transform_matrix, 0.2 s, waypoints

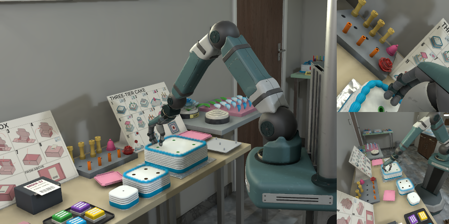R 523 -364 865, 1 -8 -100, 82 -58 5, 21, tips 15 29 124, 24 65 125, 7 65 126. Base. Camera 167 1212 1413, 18 -95 -25, -98 -18 -5
matrix: 0.578 0.816 0.011 0.523 0.814 -0.576 -0.079 -0.364 -0.058 0.055 -0.997 0.865; gripper: 0.021; thumb: 0.015 0.029 0.124; index: 0.024 0.065 0.125; middle: 0.007 0.065 0.126
base: 0.000 0.000 0.000

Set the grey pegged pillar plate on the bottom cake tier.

matrix: 0.578 0.816 0.012 0.522 0.814 -0.575 -0.080 -0.364 -0.058 0.056 -0.997 0.885; middle: 0.007 0.066 0.126
